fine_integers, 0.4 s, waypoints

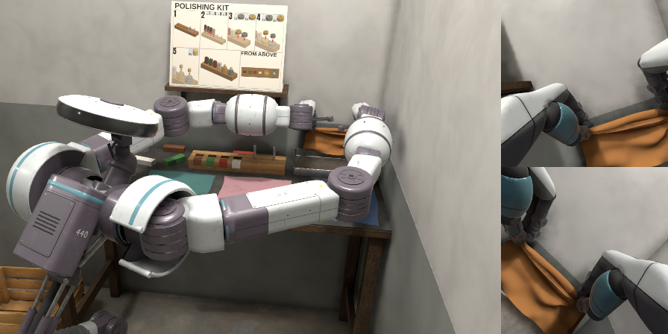R 1112 -352 951, 59 9 -80, 70 44 56, 0, tips 21 40 153, 30 58 153, 7 57 153. L 1038 -181 951, 61 6 -79, -69 -46 -56, 0, tips 21 -49 153, 30 -65 155, 5 -65 153. Base. Camera -586 -866 1582, 78 46 -43, 52 -85 3
111247,-35227,95115,13331,22243,5491,0,2149,3979,15255,2954,5778,15329,673,5743,15311,103798,-18110,95078,-22916,13513,-7259,0,2092,-4887,15338,3030,-6454,15485,543,-6544,15261,0,0,0

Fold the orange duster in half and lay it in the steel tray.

110990,-35291,94089,13331,22241,5489,0,2373,5825,14674,2918,4688,14819,687,5365,15106,103481,-18102,94046,-22915,13512,-7256,0,2359,-7094,14446,2893,-4954,14811,586,-6194,15095,-5,3,0
